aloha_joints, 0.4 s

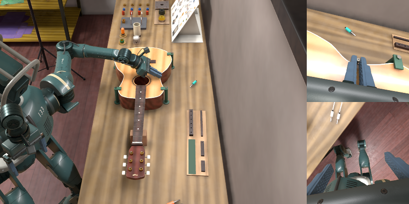R joints 155 34 -111 99 -36 101 -119, 324 -139 1152, 0 0 -100, 0 -100 0, 110. L joints 92 139 -94 112 -106 35 17, 223 700 907, 65 49 -59, 59 -81 -1, 7. Torso joints 271. Base. Camera 1122 -474 2132, -45 56 -69, 79 61 -2
[1.601, 2.428, -1.632, 1.963, -1.858, 0.619, 0.294, 0.06, 2.700, 0.595, -1.933, 1.731, -0.632, 1.769, -2.083, 1.00, 0.271, 0.000, 0.000, 0.000]

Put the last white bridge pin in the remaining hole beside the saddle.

[1.482, 2.312, -1.489, 1.860, -1.673, 0.909, 0.236, 0.06, 2.699, 0.599, -1.935, 1.742, -0.634, 1.762, -2.081, 1.00, 0.274, 0.000, 0.000, 0.000]
